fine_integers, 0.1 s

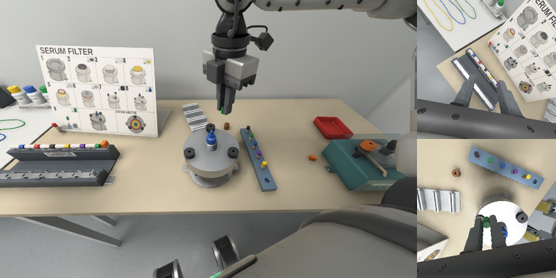R 384 -180 186, 1 -1 -100, -95 -31 0, 14. L 460 312 315, 56 12 -82, 32 -94 8, 40. Base. Head -22 46. Camera 115 -30 384, 65 -26 -72, -37 -93 0
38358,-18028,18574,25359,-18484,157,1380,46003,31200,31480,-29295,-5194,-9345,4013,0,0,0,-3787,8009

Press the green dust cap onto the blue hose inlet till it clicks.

35103,-14076,20397,25368,-18487,26,0,46001,31203,31480,-29299,-5191,-9348,4013,-9,0,2,-3764,8000
